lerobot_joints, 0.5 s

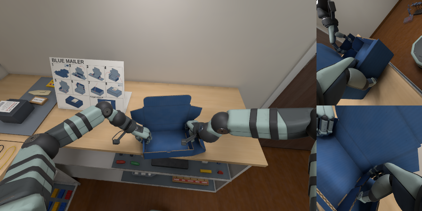R joints 103 30 53 111 39 32 -32, 502 -102 896, 0 0 -100, 97 25 0, 53, tips 12 7 105, 17 70 106, 3 74 105, -11 75 103. L joints 59 40 110 83 62 -8 -142, 470 116 839, -1 -4 -100, -4 100 -4, 6, tips 13 -30 104, 18 -49 105, 4 -48 104, -10 -48 102. Torso joints 781. Base. Head 6 49. Camera 131 9 1512, 66 7 -75, 11 -99 0
{"right_j1.pos": 103.4, "right_j2.pos": 29.7, "right_j3.pos": 53.2, "right_j4.pos": 111.1, "right_j5.pos": 39.3, "right_j6.pos": 31.8, "right_j7.pos": -31.9, "right_grip.pos": 65, "right_thumb_x.pos": 11.6, "right_thumb_y.pos": 7.1, "right_thumb_z.pos": 104.9, "right_index_x.pos": 17.5, "right_index_y.pos": 70.2, "right_index_z.pos": 105.5, "right_middle_x.pos": 3.2, "right_middle_y.pos": 74.2, "right_middle_z.pos": 104.5, "right_ring_x.pos": -10.7, "right_ring_y.pos": 75.5, "right_ring_z.pos": 102.5, "left_j1.pos": 58.9, "left_j2.pos": 39.8, "left_j3.pos": 110.4, "left_j4.pos": 83.5, "left_j5.pos": 61.9, "left_j6.pos": -8.1, "left_j7.pos": -142.4, "left_grip.pos": 7, "left_thumb_x.pos": 12.6, "left_thumb_y.pos": -30.1, "left_thumb_z.pos": 104.4, "left_index_x.pos": 17.9, "left_index_y.pos": -49.3, "left_index_z.pos": 104.9, "left_middle_x.pos": 3.9, "left_middle_y.pos": -47.8, "left_middle_z.pos": 104.0, "left_ring_x.pos": -10.4, "left_ring_y.pos": -47.5, "left_ring_z.pos": 102.1, "t1.pos": 781.3, "forward.pos": 0.0, "left.pos": 0.0, "turn_left.pos": 0.0, "pan.pos": 6.0, "tilt.pos": 48.5}

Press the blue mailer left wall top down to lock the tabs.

{"right_j1.pos": 102.8, "right_j2.pos": 29.6, "right_j3.pos": 52.9, "right_j4.pos": 110.8, "right_j5.pos": 38.8, "right_j6.pos": 31.9, "right_j7.pos": -32.3, "right_grip.pos": 69, "right_thumb_x.pos": 12.3, "right_thumb_y.pos": 4.3, "right_thumb_z.pos": 104.2, "right_index_x.pos": 17.6, "right_index_y.pos": 74.2, "right_index_z.pos": 105.1, "right_middle_x.pos": 3.6, "right_middle_y.pos": 75.3, "right_middle_z.pos": 105.8, "right_ring_x.pos": -10.6, "right_ring_y.pos": 74.9, "right_ring_z.pos": 102.5, "left_j1.pos": 59.0, "left_j2.pos": 39.8, "left_j3.pos": 110.4, "left_j4.pos": 83.4, "left_j5.pos": 61.9, "left_j6.pos": -8.2, "left_j7.pos": -142.4, "left_grip.pos": 0, "left_thumb_x.pos": 11.8, "left_thumb_y.pos": -35.7, "left_thumb_z.pos": 102.0, "left_index_x.pos": 17.6, "left_index_y.pos": -45.4, "left_index_z.pos": 103.6, "left_middle_x.pos": 4.0, "left_middle_y.pos": -45.6, "left_middle_z.pos": 103.1, "left_ring_x.pos": -10.3, "left_ring_y.pos": -47.5, "left_ring_z.pos": 102.1, "t1.pos": 781.1, "forward.pos": 0.0, "left.pos": 0.0, "turn_left.pos": 0.0, "pan.pos": 6.0, "tilt.pos": 48.5}
